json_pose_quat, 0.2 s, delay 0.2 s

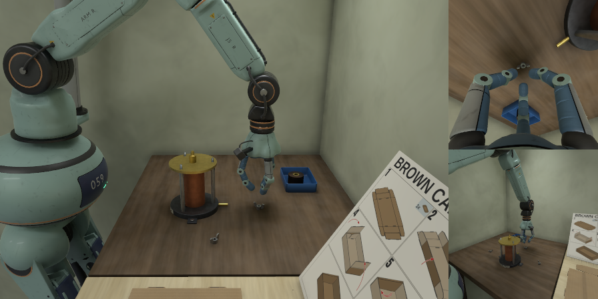R 529 18 867, -1 0 -100, -47 88 0, 23, tips 0 -20 146, 17 10 146, -16 10 147. Camera 553 -808 1274, -13 93 -35, 99 14 0
{"arm": {"position": [0.529, 0.018, 0.867], "rotation": [0.003, 0.244, -0.970, -0.001], "gripper": 0.023, "thumb": [0.000, -0.020, 0.146], "index": [0.017, 0.010, 0.146], "middle": [-0.016, 0.010, 0.147]}}

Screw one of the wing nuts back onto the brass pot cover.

{"arm": {"position": [0.530, 0.019, 0.846], "rotation": [0.003, 0.339, -0.941, -0.002], "index": [0.016, 0.010, 0.146], "middle": [-0.016, 0.009, 0.146]}}
